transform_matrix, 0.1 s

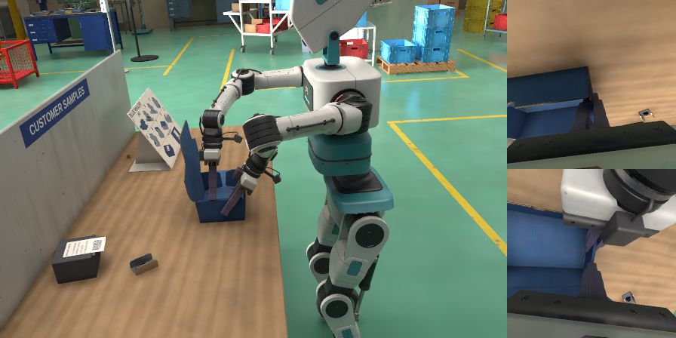R 489 125 101, 9 22 -97, 1 97 22, 0. L 451 129 44, 58 -1 -82, 2 100 0, 9. Base. Camera 370 1442 820, -2 -90 -43, -100 5 -6
right matrix: -0.996 0.009 0.088 0.489 0.029 0.975 0.222 0.125 -0.084 0.223 -0.971 0.101; gripper: 0.000
left matrix: -0.817 0.016 0.577 0.451 0.015 1.000 -0.007 0.129 -0.577 0.003 -0.817 0.044; gripper: 0.009
base: 0.000 0.000 0.000

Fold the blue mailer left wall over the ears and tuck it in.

right matrix: -0.996 0.008 0.087 0.489 0.026 0.976 0.215 0.124 -0.083 0.217 -0.973 0.098; gripper: 0.015
left matrix: -0.817 0.014 0.576 0.452 0.014 1.000 -0.005 0.130 -0.576 0.004 -0.818 0.043; gripper: 0.008
